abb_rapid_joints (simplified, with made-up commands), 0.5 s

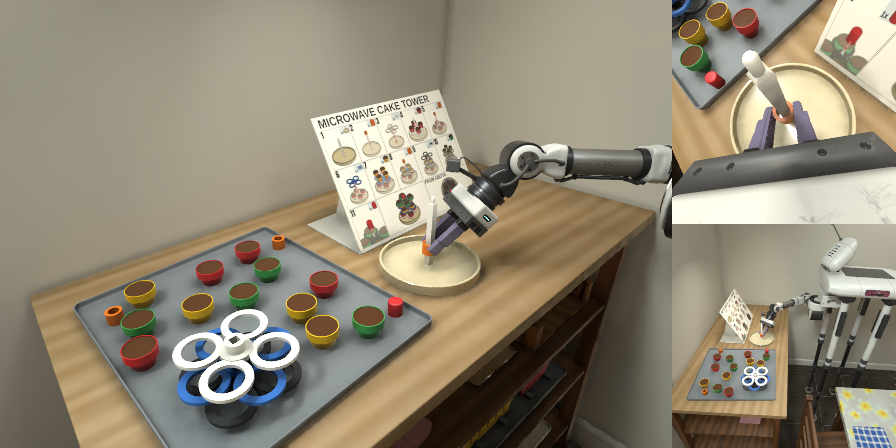R joints 91 81 -96 136 -88 49 -18, 632 8 55, 38 60 -70, 85 -53 0, 26. Torso joints 634. Base. Camera 179 615 482, 69 -56 -46, -65 -76 -4
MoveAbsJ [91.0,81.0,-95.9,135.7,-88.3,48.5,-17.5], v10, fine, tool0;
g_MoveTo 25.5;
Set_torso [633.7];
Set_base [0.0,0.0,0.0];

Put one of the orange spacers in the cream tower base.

MoveAbsJ [91.3,79.4,-99.7,134.7,-90.7,47.1,-19.6], v60, fine, tool0;
g_MoveTo 38.4;
Set_base [-0.1,-0.1,0.0];
